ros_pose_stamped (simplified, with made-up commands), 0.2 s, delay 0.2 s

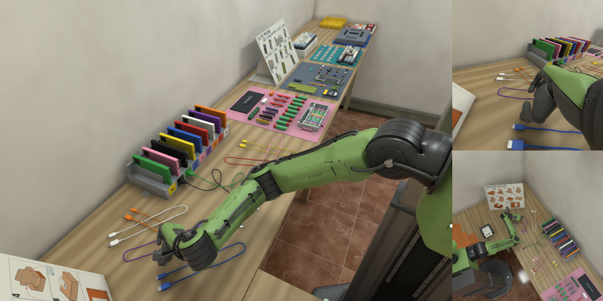R 404 -591 70, 32 -37 -87, -64 -76 9, 13, tips 17 27 106, 18 67 107, 6 43 74, -10 40 66. Base. Camera 634 -154 789, -61 -49 -63, -61 79 -2
pose: {position: {x: 0.4043, y: -0.5906, z: 0.0697}, orientation: {x: 0.912, y: -0.323, z: 0.219, w: 0.128}}
gripper: {position: 0.0129}
thumb: {thumb_x: 0.0167, thumb_y: 0.0270, thumb_z: 0.1061}
index: {index_x: 0.0177, index_y: 0.0666, index_z: 0.1073}
middle: {middle_x: 0.0065, middle_y: 0.0433, middle_z: 0.0741}
ring: {ring_x: -0.0100, ring_y: 0.0402, ring_z: 0.0660}
base: {forward: 0.0000, left: 0.0000, turn_left: 0.000}

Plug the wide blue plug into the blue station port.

pose: {position: {x: 0.4022, y: -0.5922, z: 0.0696}, orientation: {x: 0.910, y: -0.327, z: 0.218, w: 0.129}}
gripper: {position: 0.0128}
thumb: {thumb_x: 0.0163, thumb_y: 0.0272, thumb_z: 0.1061}
middle: {middle_x: 0.0065, middle_y: 0.0433, middle_z: 0.0743}
ring: {ring_x: -0.0100, ring_y: 0.0402, ring_z: 0.0658}
base: {forward: -0.0007, left: 0.0000, turn_left: 0.027}
